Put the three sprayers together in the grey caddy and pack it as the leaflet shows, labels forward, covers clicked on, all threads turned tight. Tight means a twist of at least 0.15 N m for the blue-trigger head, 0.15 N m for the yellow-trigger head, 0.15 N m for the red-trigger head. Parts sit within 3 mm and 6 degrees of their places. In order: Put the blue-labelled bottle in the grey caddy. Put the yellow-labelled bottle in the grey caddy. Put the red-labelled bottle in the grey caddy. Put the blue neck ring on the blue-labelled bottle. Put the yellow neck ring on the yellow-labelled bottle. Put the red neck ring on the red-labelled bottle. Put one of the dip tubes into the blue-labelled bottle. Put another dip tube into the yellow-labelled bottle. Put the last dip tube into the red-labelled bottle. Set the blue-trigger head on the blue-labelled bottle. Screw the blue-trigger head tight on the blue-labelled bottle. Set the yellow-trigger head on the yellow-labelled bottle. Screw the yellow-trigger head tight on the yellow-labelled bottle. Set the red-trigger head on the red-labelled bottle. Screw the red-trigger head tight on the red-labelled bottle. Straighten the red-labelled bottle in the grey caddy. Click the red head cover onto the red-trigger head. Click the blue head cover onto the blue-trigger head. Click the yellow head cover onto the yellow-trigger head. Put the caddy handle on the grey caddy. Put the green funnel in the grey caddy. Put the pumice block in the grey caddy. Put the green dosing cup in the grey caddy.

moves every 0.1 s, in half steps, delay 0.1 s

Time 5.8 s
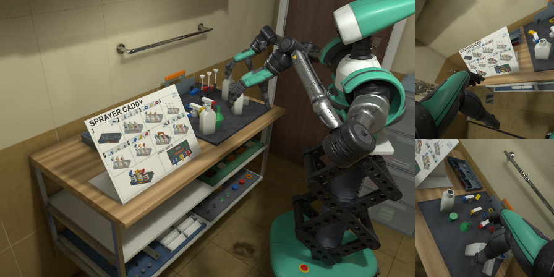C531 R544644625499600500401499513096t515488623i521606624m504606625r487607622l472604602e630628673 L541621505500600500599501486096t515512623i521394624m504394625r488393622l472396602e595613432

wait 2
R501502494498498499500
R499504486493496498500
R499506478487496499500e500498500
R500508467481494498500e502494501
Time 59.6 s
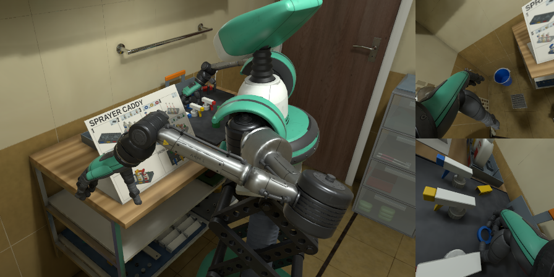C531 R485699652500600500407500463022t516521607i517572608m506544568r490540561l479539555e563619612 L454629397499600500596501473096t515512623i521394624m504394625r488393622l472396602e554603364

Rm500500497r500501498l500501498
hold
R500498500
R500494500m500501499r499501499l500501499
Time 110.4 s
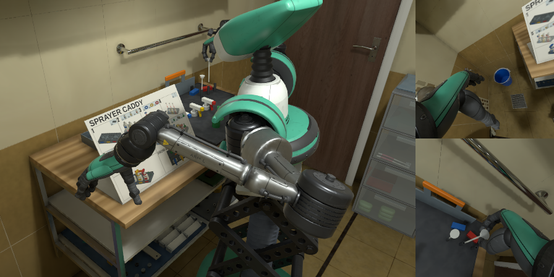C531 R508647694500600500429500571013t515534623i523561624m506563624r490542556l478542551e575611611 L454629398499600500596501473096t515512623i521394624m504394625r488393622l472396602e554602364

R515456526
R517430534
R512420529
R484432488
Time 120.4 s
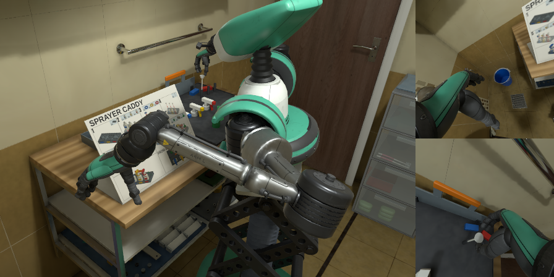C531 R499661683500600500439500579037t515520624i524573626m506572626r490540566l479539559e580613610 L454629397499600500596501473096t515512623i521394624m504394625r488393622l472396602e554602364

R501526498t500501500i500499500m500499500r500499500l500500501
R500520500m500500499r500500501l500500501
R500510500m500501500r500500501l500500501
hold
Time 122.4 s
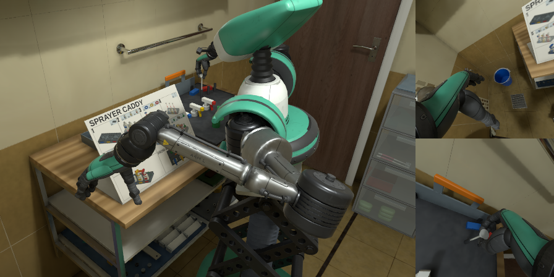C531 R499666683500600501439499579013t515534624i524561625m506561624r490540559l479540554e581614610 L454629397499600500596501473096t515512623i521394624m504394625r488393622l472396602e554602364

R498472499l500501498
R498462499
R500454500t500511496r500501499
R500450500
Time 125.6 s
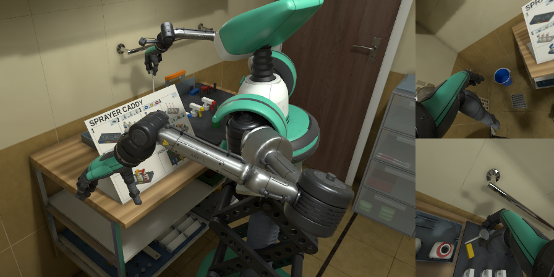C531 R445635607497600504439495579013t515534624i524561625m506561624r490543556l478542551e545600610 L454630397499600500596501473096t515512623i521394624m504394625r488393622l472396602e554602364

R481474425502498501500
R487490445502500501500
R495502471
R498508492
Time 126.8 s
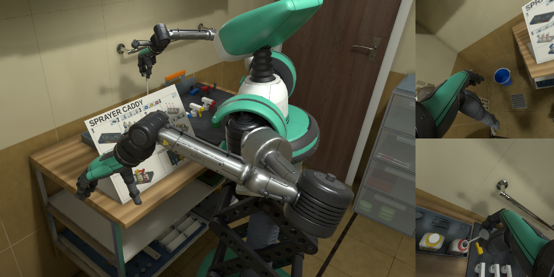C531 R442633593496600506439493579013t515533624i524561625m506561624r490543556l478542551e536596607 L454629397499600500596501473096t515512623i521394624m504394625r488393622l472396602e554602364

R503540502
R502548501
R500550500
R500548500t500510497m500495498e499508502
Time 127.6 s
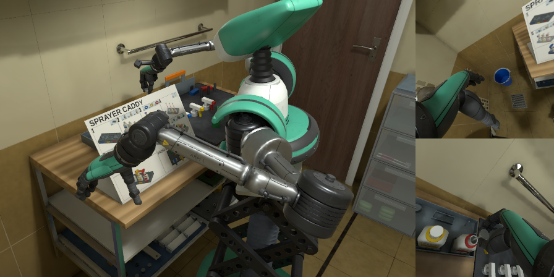C531 R442652593495600506439492579013t515533624i524561625m506561624r490543556l478542551e538602609 L454629397499600500596501473096t515512623i521394624m504394625r488393622l472396602e554602364

R502546501
R502538501
R500528500
R501516498
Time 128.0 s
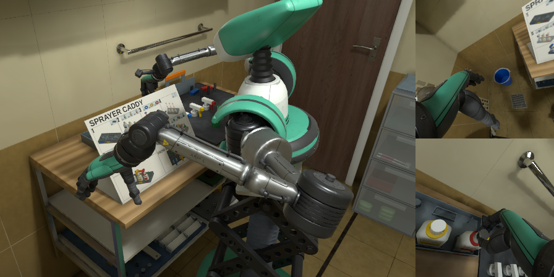C531 R442661593495600506439492579013t515533624i524561625m506561624r490543556l478542551e537605609 L454629397499600500596501473096t515512623i521394624m504394625r488393622l472396602e554602364

hold
hold
hold
R499500502t501508498i499495498m500496498
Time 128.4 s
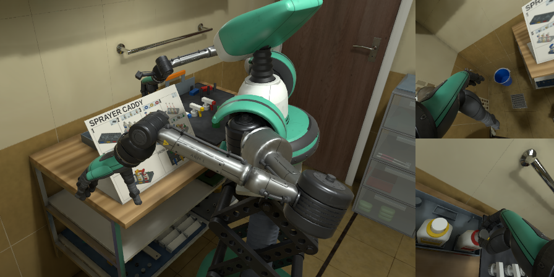C531 R442662593495600506439492579013t514533624i524561625m506561624r490543556l478542551e537606609 L454629397499600500596501473096t515512623i521394624m504394625r488393622l472396602e554602364

Rt500503499i500498499m500499499
R500498500t500499500i500501500m500501500
Rt500499500i500501500m500501500
Rt500498500i500502500m500502500
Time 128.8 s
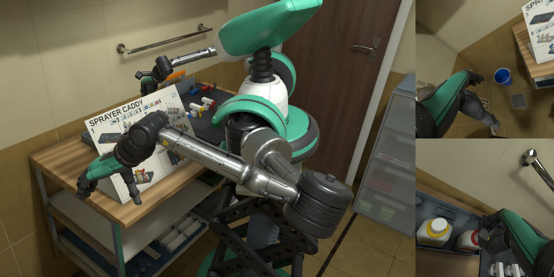C531 R442662593495600506439492579016t514532624i524562625m506562624r490543556l478542551e537606609 L454629397499600500596501473096t515512623i521394624m504394625r488393622l472396602e554602364

R500496500t500498500i500502500m500502500
R503480502500502500500t500494500i500507500m500506500r500499501l500499501
R507466507500506500500t501488500i500512500m500511501r500499504e503486499
R518472516500516500500m500510501l501498505e511484502
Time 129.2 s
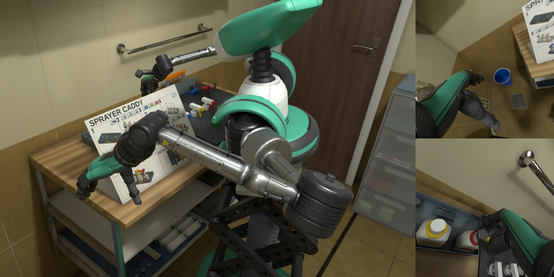C531 R443660593495600506440492579024t514528624i524567625m506567624r490542557l478541551e537605609 L454629398499600500596501473096t515512623i521394624m504394625r488393622l472396602e554602364

R531486526499526497500r500499507l501499504
R535494531498530499500t500497500l501498504
R536500532498530499500m500501500r500499505l501499503
R536500532498530499500t500499501r500500502
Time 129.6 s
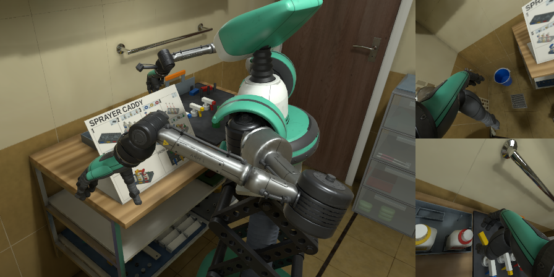C531 R449657599496600506455493589042t515519624i524575625m506575625r490541564l479539556e540603609 L454629397499600500596501473096t515512623i521394624m504394625r488393622l472396602e554602364

R536500532499530497500r500500502l500500502
R531500526499526497500
R523500519498518499500l500500501
R513500513500512500500l500501501
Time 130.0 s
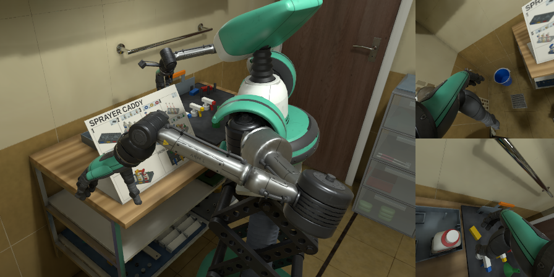C531 R456657605498600505473495596043t515518625i524575625m506576625r490541566l478539559e543604610 L454629397499600500596501473096t515512623i521394624m504394625r488393622l472396602e554602364

R507500507
hold
hold
hold
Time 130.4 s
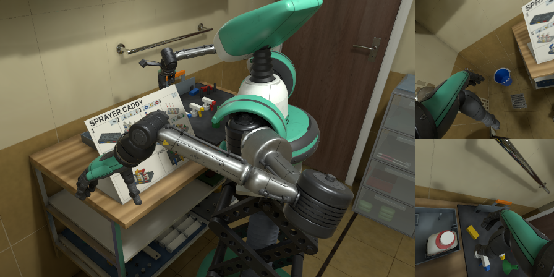C531 R457657606498600505477494597043t515518625i524575625m506576625r490541566l478539559e544605611 L454629397499600500596501473096t515512623i521394624m504394625r488393622l472396602e554602364

R500492500 L500494500e502486501
R500476500e503516499 L503478499e511456505
R501458498e503526499 L503460499e514432504
R503452502e503524495 L503450499e511428502
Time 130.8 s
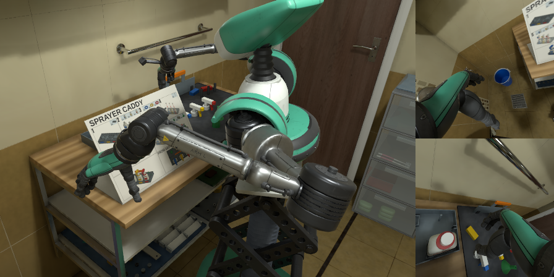C531 R457654606499600505476495597043t515518625i524575625m506576625r490541566l478539559e544606611 L454626397499600500596501473096t515512623i521394624m504394625r488393622l472396602e555599365

R502452501e500512493 L502454501e506434499
R500460500e497510489 L500460500e504440498
R498472499e497512486 L497472501e504440498
Re497524486 Le503452499
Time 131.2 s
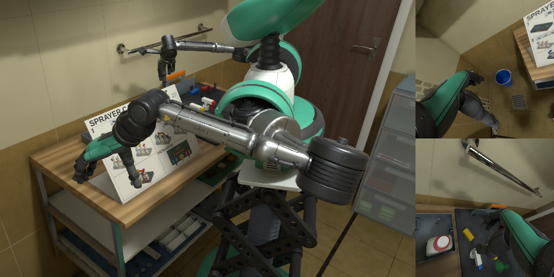C531 R457644606498600505477495597043t515518625i524575625m506576625r490541566l478539559e544609609 L454617397499600500596501473096t515512623i521394624m504394625r488393622l472396602e556585365

R499502502
hold
R500500500
hold
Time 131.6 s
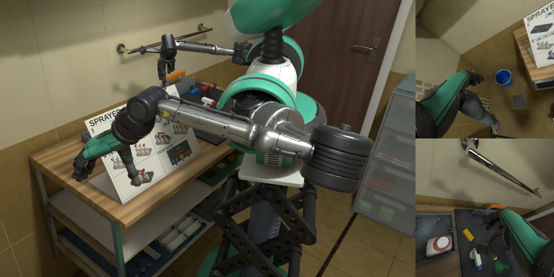C531 R457644606499600505477495597043t515518625i524575625m506576625r490541566l478539559e544612607 L454616398499600500596501473096t515512623i521394624m504394625r488393622l472396602e557578365

B500501500
B503507497
B509520492
B515535487
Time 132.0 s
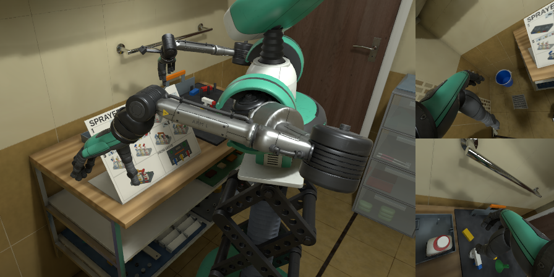C531 R457644606498600505477495597043t515518625i524575625m506576625r490541566l478539559e544612607 L453615397499600500596501472096t515512623i521394624m504394625r488393622l472396602e556579364

B520545483
B522549481
B521547482
B517538486
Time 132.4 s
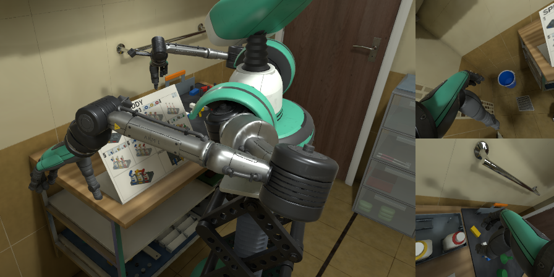C531 R449644593499600505482495598043t515518625i524575625m506576625r490541566l478539559e537612593 L434617385500600500595501468096t515512623i521394624m504394625r487393622l472396602e538579350

B511524491
B504510496
hold
hold
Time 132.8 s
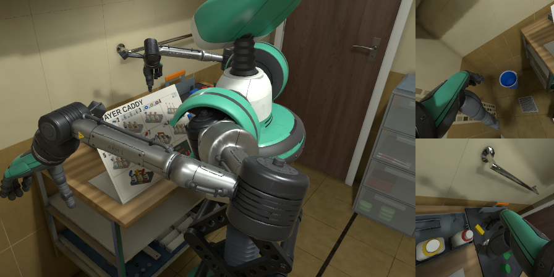C531 R445644589499600505484495599043t515518625i524575625m506576625r490541566l478539559e533612584 L426617381500600500594500465096t515512623i521394624m504394625r488393622l472396602e527579341

R502498501
hold
hold
hold
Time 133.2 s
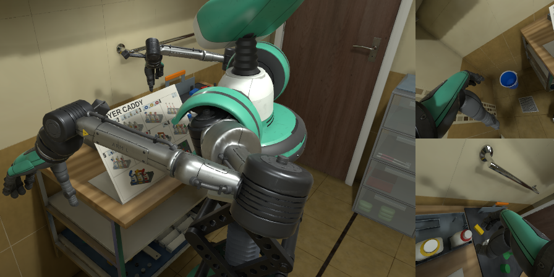C531 R446644589499600505484495599043t515518625i524575625m506576625r490541566l478539559e533612584 L427616381499600500594501465096t515512623i521394624m504394625r488393622l472396602e527579341

hold
hold
hold
hold
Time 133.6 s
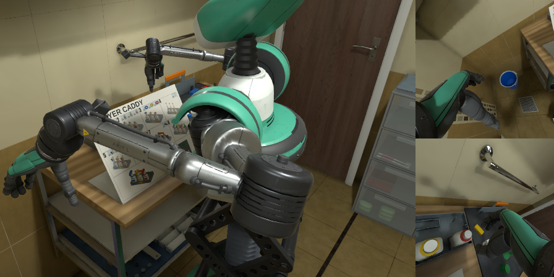C531 R446644589499600505484495599043t515518625i524575625m506576625r490541566l478539559e533612584 L427616382499600500594501465096t515512623i521394624m504394625r488393622l472396602e527579341

Re501488503
Re503472506
Re503462506
Re502460505
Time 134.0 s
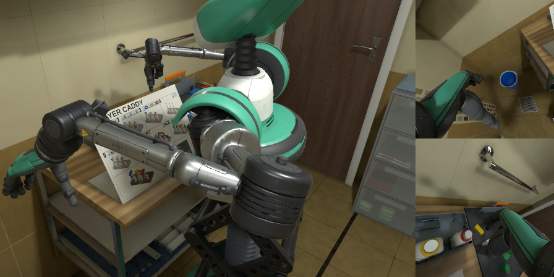C531 R446644589499600505484495599043t515518625i524575625m506576625r490541566l478539559e533609585 L427616382499600500594501465096t515512623i521394624m504394625r488393622l472396602e527579341

Re504464505
Re503464504
Re499462502
R500500500e504464502
